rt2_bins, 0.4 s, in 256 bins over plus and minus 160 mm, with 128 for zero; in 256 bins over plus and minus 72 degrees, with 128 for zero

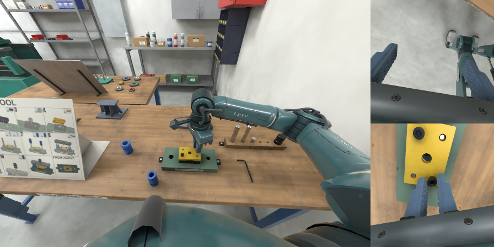R 398 -131 79, 0 0 -100, 99 15 0, 15. L 272 389 134, 0 0 -100, 0 -100 0, 97. Base. Head -13 41. Camera 111 -18 474, 73 -16 -66, -22 -98 0

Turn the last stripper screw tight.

0 128 128 128 128 128 213 193 128 128 128 128 128 128 30 128 128 128 128 128
